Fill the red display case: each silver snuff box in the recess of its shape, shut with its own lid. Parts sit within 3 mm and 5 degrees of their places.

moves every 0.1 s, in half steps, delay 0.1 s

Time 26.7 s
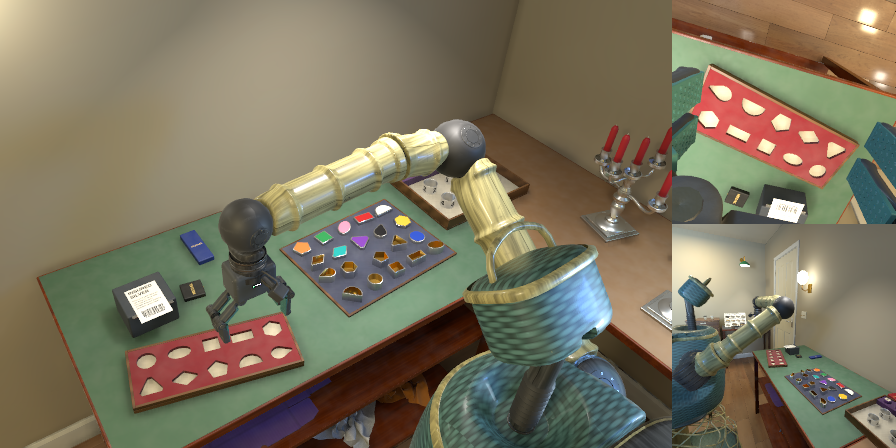C540 R475714436500600500417500444112e572662507

hold
R500496500
R500488500e500488500
R500478500e500476500
R501468498e500466500
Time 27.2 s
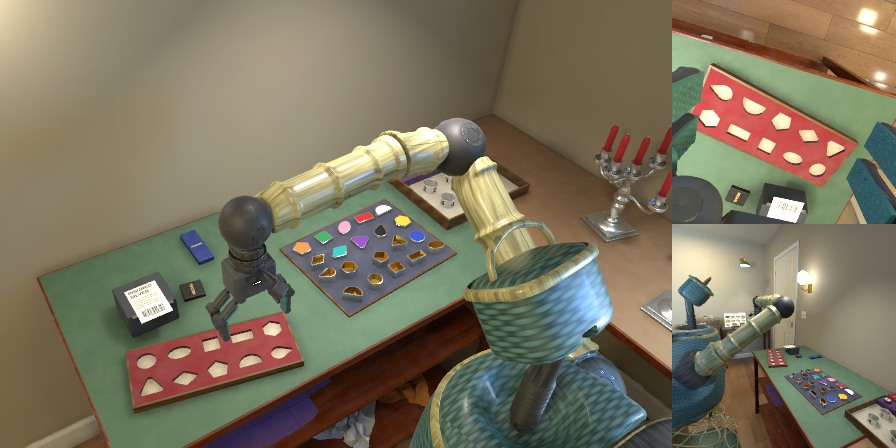C540 R475711436500600500417500444112e572660507

R501460498e500462500
R500450500e501456498
R500448500e501456498
R500454500e500458500
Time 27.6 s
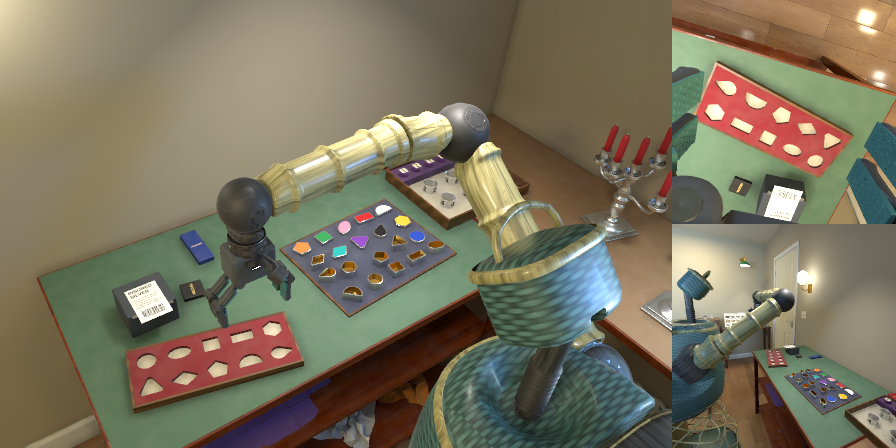C540 R475701436500600500417500444112e572650506

R500460500e500460500
R498460499e500460500
R500462500e500460500
R500462500e500460500
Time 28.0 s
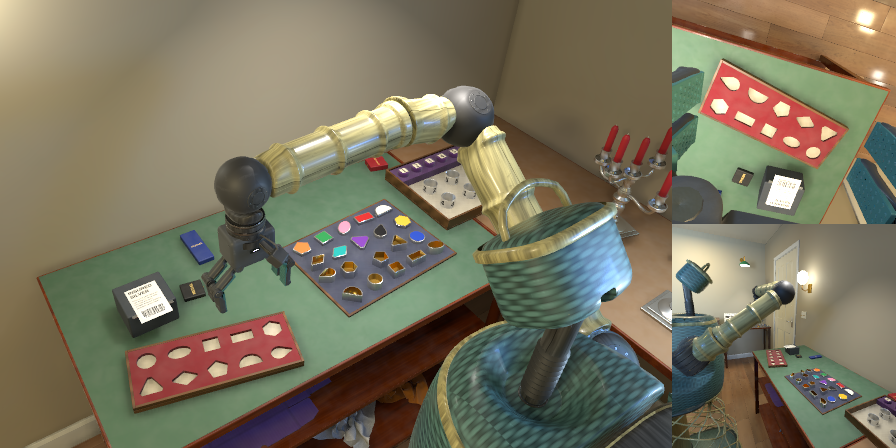C540 R475692436500600500417500444112e572641506

R500462500e500462500
R500460500e500462500
R501462498e500462500
R501462498e500462500
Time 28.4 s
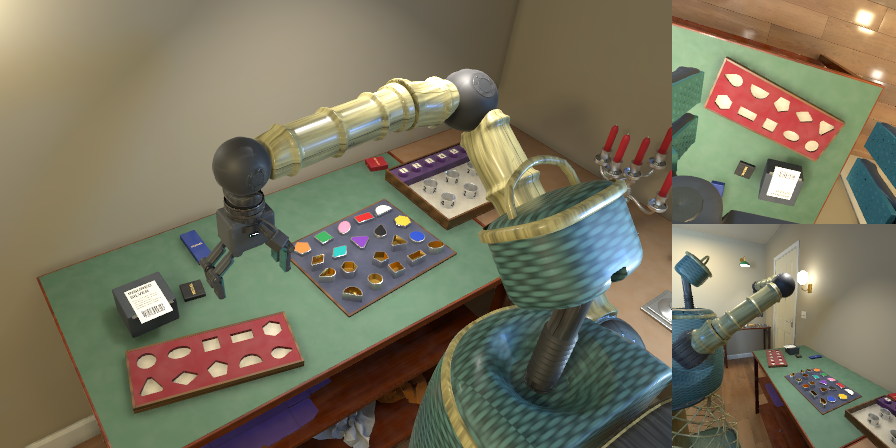C540 R475683436500600500417500444112e572633506

R500464500e500462500
R498464499e500462500
R500464500e498462499
R500460500e500462500
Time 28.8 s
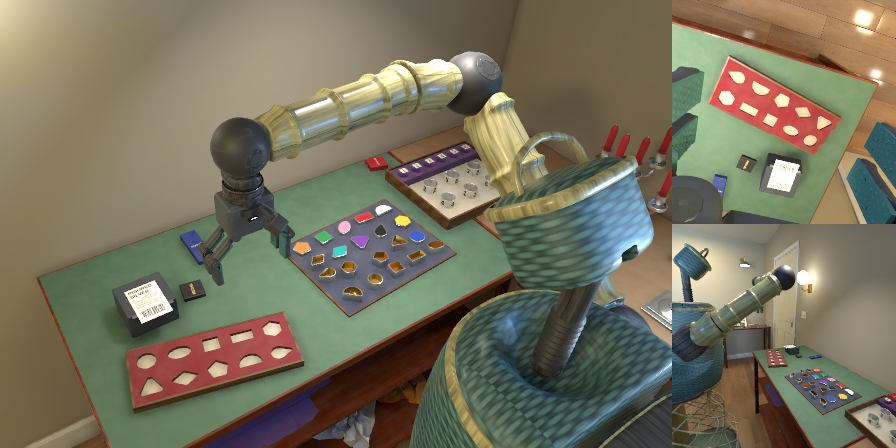C540 R475675436500600500417500444112e572624506

R500460500e500462500
R500460500e500462500
R501464498e499462502
R501470498e497464503
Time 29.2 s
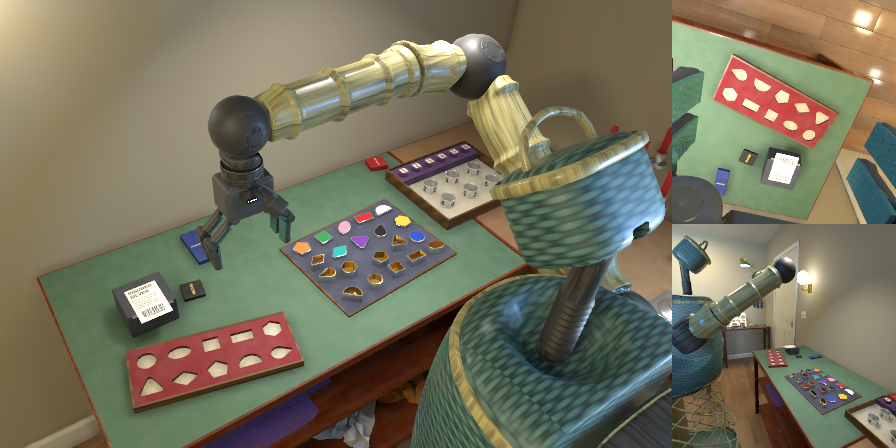C540 R475667436500600500417500444112e572616506

R500482500e497472501
R500492500
R500498500
hold
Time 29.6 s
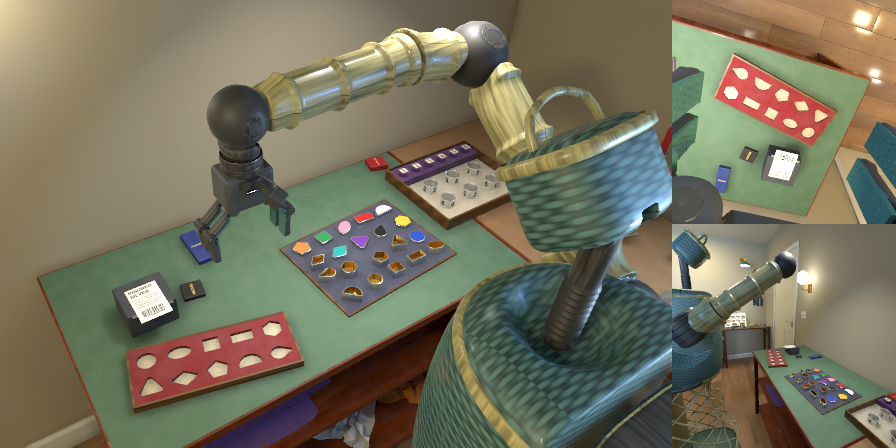C540 R475664436500600500417500444112e572612507

hold
B500500501
B500500510
B500500526
R497500497 B500500540
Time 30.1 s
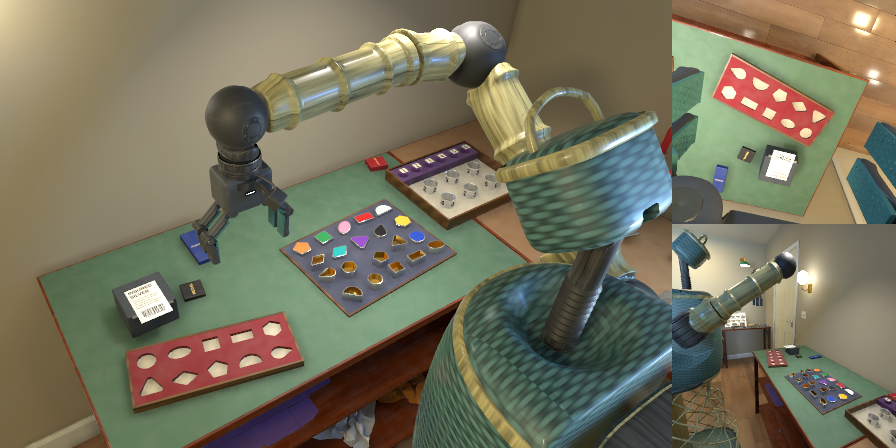C540 R473664432499600500419499441112e567612506

B500500544
B500500537
B500500519
hold
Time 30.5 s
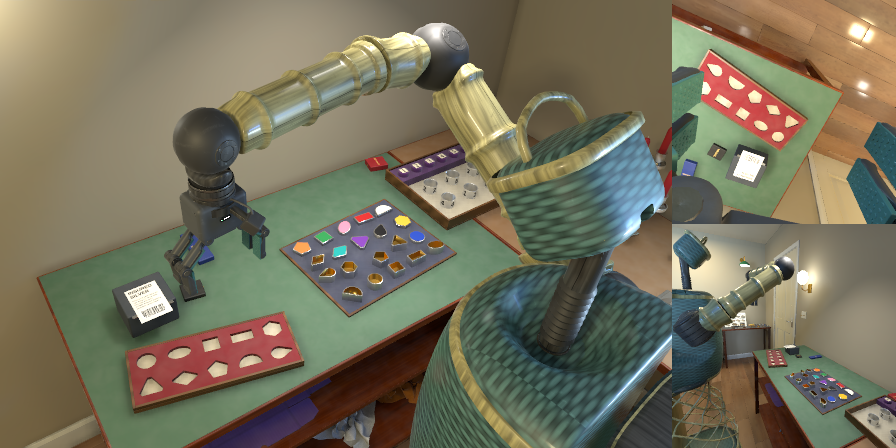C540 R466664418500600500426500433112e553612502

R503498503
hold
hold
hold
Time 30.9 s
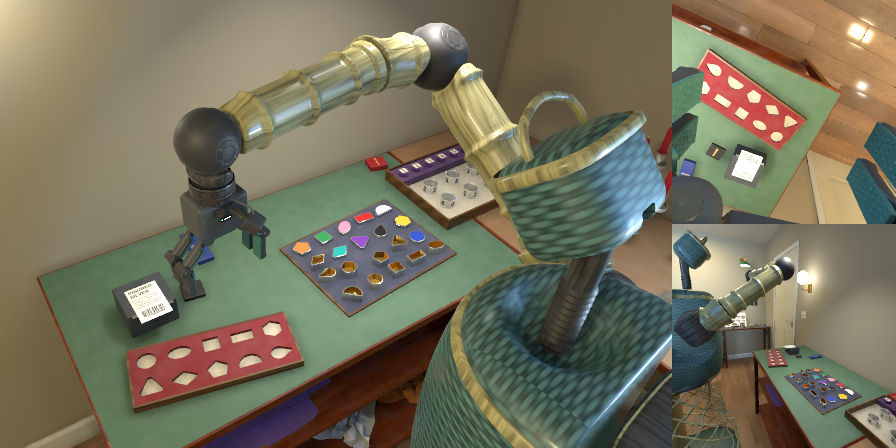C540 R467664419500600500426500433112e553612502

hold
R510508514500502500460
R519520530500504500460
R532534552500506500460
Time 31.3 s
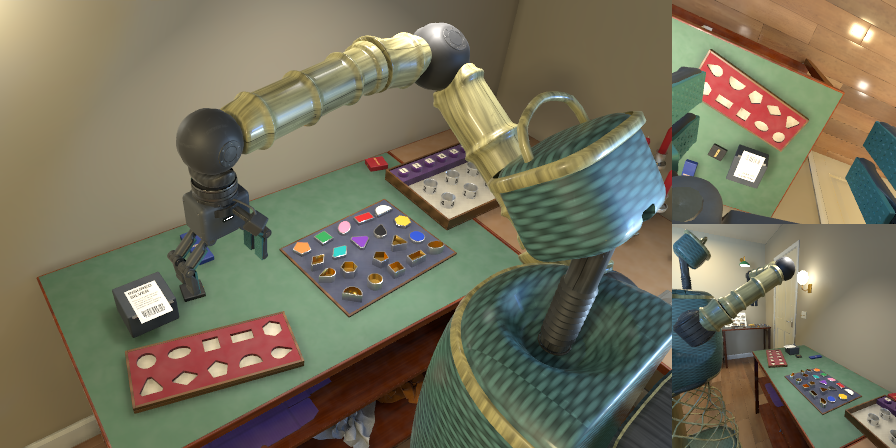C540 R469666422500600500425500434094e556613505

R544544571500508500469
R554554586500512500500
R560560594498514499500
R562560595501516498500
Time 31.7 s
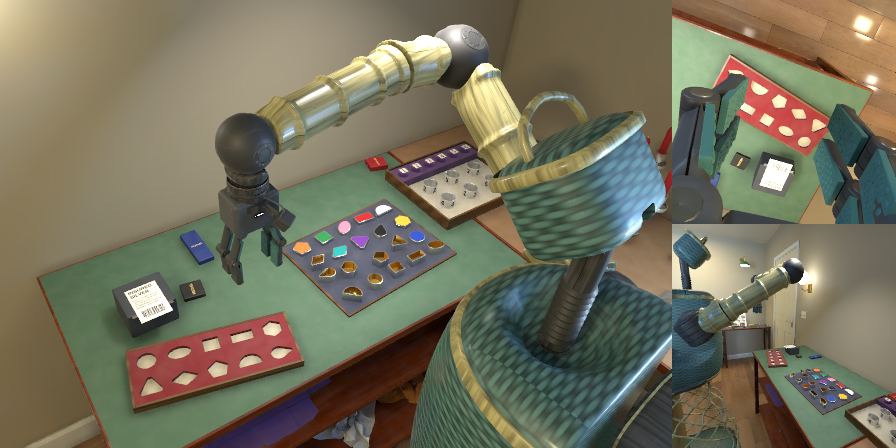C540 R480678440499600500419499441063e570620520

R560562594501518498500
R560562594500520500500
R559562596500520500500
R561560596501522498500
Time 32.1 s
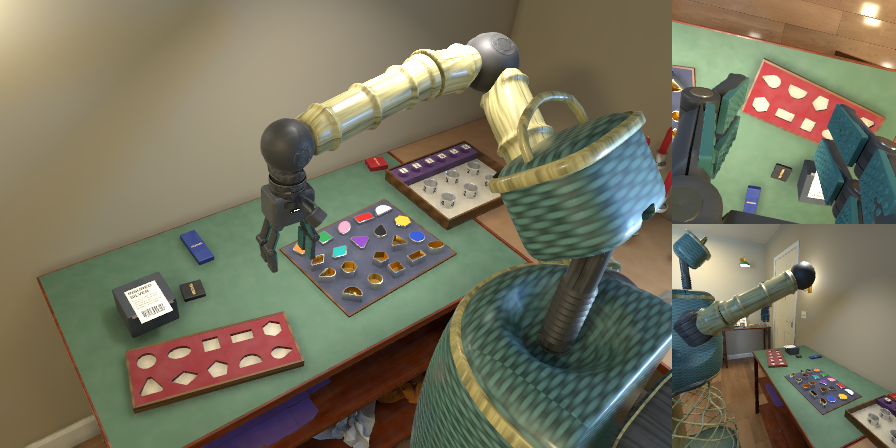C540 R494692461499600499412499453063e591629533

R559560596501522498500
R558560593503522499500
R560562594503522499500
R559562596500522500500e596552528
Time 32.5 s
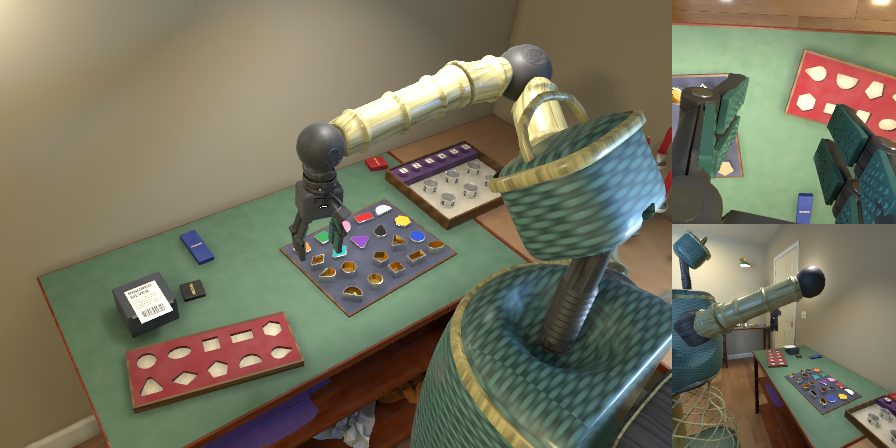C540 R507706483500600500405500469063e612638540

R559562596500524500500e596556524
R559562596501524498500e592550516
R560560594503522499500e590546509
R560560594503522499500e590544505
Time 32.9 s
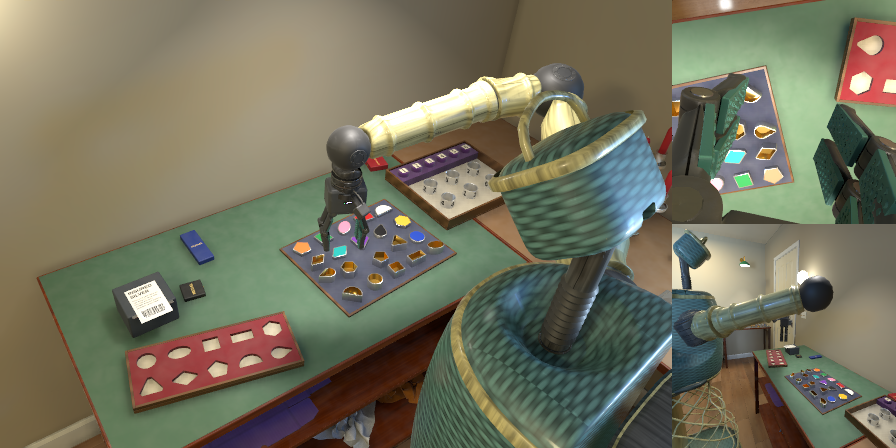C540 R521720504500600499401500486063e633650545

R560560594502522501500e585548501
R559560596502522501500
R558562598501522498500
R557562595501520498500
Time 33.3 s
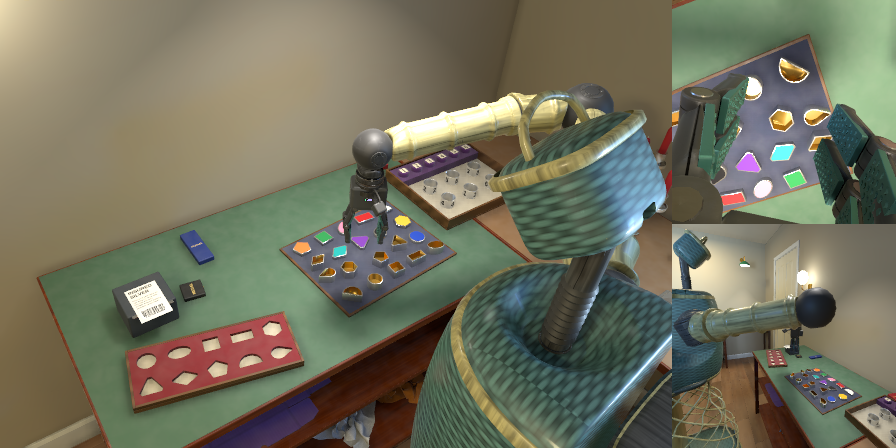C540 R534734525500600499400500503063e652660544

R557560595502518501500
R557560595502516501500
R558560593502516501500e553540487
R552556587503514499500e546536489
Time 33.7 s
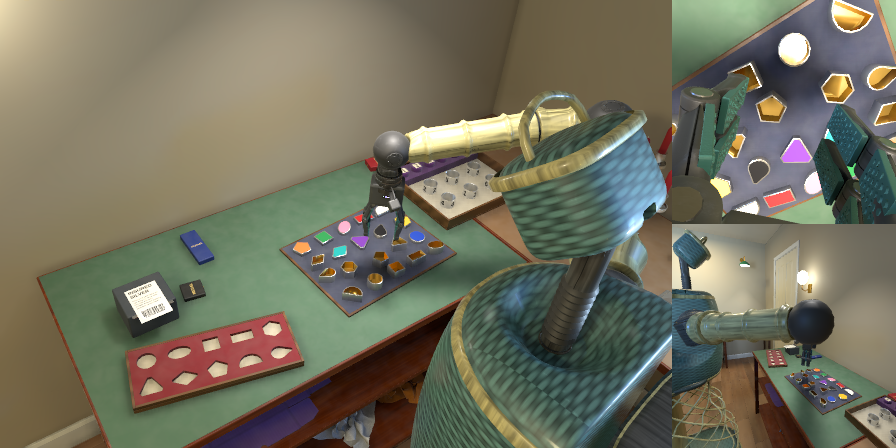C540 R548748546500600499401500517063e666669541

R546552578503510499500
R539546567502508501500
R533538556
R526532546
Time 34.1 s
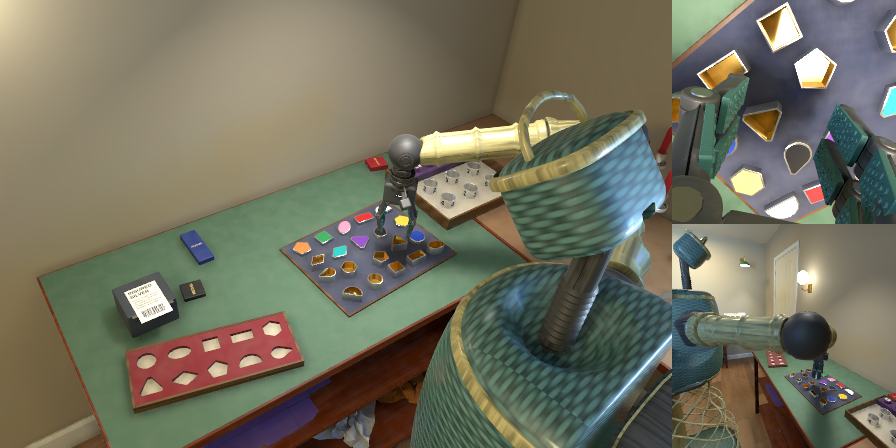C540 R557759562500600500403500523063e672674539

R519528535501502498500
R513520524
R506514513
hold
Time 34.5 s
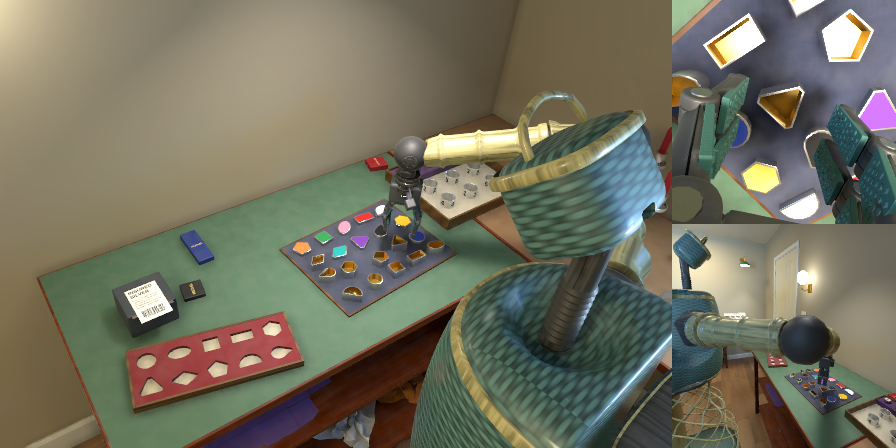C540 R561764567500600499403501524063e673675539

R500500500
hold
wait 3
R497498497
hold
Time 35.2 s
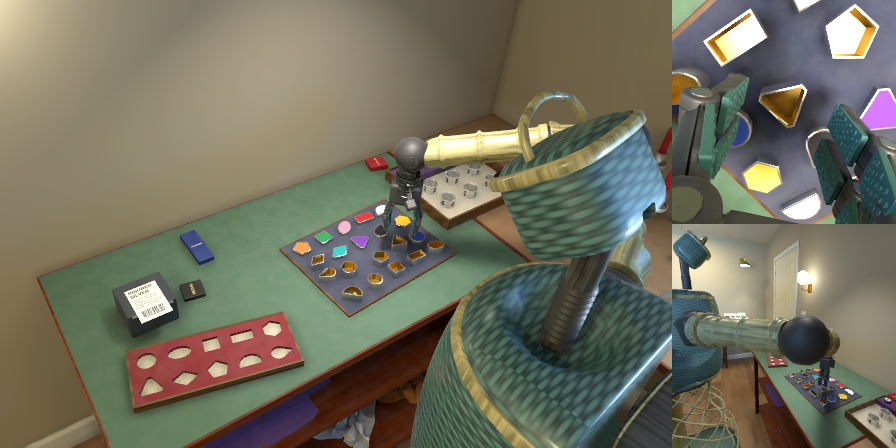C540 R561765567500600500403500523063e673675539

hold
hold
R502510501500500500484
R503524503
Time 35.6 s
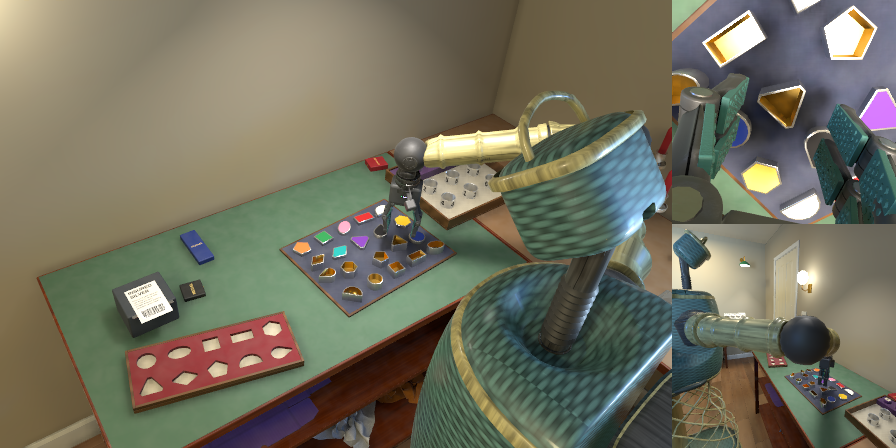C540 R561765568500600500403500523063e673675539

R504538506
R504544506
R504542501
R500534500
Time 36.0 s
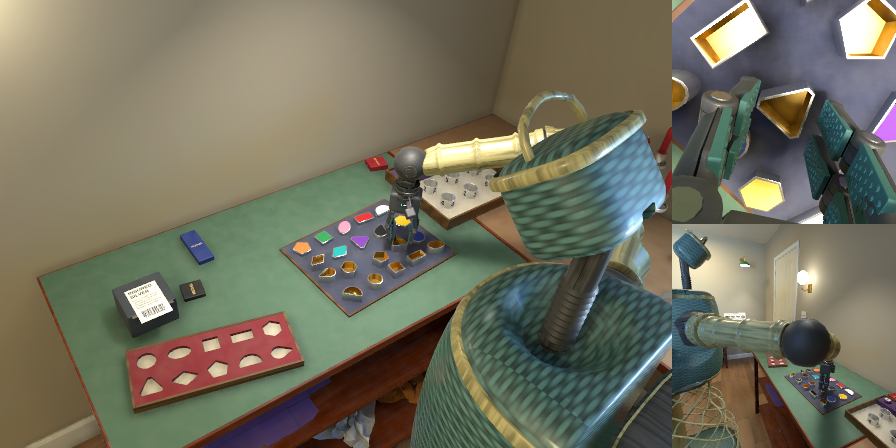C540 R562774569501600500403501523047e671677540

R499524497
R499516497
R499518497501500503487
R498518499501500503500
